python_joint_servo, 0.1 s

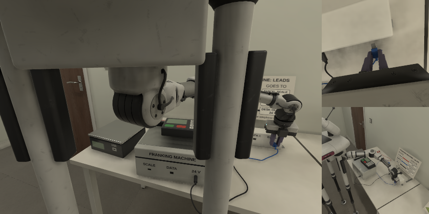R joints 33 90 104 68 -82 -75 -84, 542 -598 53, 22 -8 -97, -34 -94 0, 16. Torso joints 625. Base. Camera -118 -56 455, 96 2 -30, 1 -100 -2
arm.servo_j([0.584, 1.574, 1.817, 1.179, -1.425, -1.310, -1.459])
arm.gripper.move(0.016)
torso.move(0.625)
base.move(0.000, 0.000, 0.000)

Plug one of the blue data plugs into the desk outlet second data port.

arm.servo_j([0.600, 1.569, 1.814, 1.138, -1.426, -1.312, -1.433])
arm.gripper.move(0.000)
